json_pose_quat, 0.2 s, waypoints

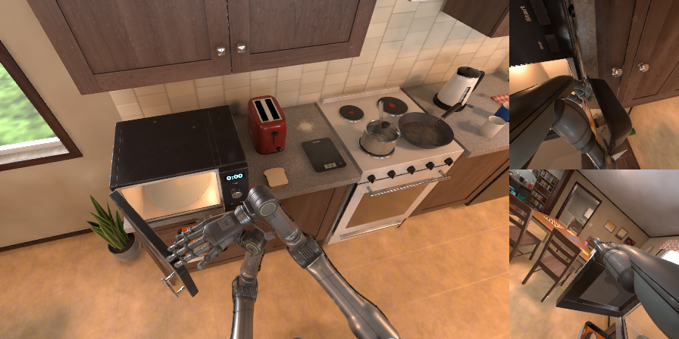R 478 261 1128, -10 45 -89, -23 86 46, 35, tips 66 124 88, 32 171 115, 5 183 121, -21 172 116, -47 145 104. L 651 275 909, 1 88 -48, -100 -3 -8, 114, tips 18 25 141, 25 -130 144, 6 -125 149, -15 -123 145, -34 -122 123. Camera 118 207 1952, 62 -16 -77, -25 -97 0
{"right": {"position": [0.478, 0.261, 1.128], "rotation": [0.020, 0.126, -0.963, -0.237], "gripper": 0.035, "thumb": [0.066, 0.124, 0.088], "index": [0.032, 0.171, 0.115], "middle": [0.005, 0.183, 0.121], "ring": [-0.021, 0.172, 0.116], "little": [-0.047, 0.145, 0.104]}, "left": {"position": [0.651, 0.275, 0.909], "rotation": [0.381, -0.632, 0.582, 0.341], "gripper": 0.114, "thumb": [0.018, 0.025, 0.141], "index": [0.025, -0.130, 0.144], "middle": [0.006, -0.125, 0.149], "ring": [-0.015, -0.123, 0.145], "little": [-0.034, -0.122, 0.123]}}

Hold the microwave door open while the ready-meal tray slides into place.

{"right": {"position": [0.478, 0.261, 1.126], "rotation": [0.022, 0.126, -0.965, -0.227], "gripper": 0.033, "thumb": [0.067, 0.124, 0.089], "index": [0.032, 0.168, 0.119], "middle": [0.006, 0.182, 0.122], "ring": [-0.021, 0.171, 0.117], "little": [-0.048, 0.147, 0.100]}, "left": {"position": [0.667, 0.291, 0.940], "rotation": [0.392, -0.634, 0.571, 0.345], "thumb": [0.014, 0.014, 0.144], "index": [0.025, -0.118, 0.148], "middle": [0.005, -0.114, 0.150]}}
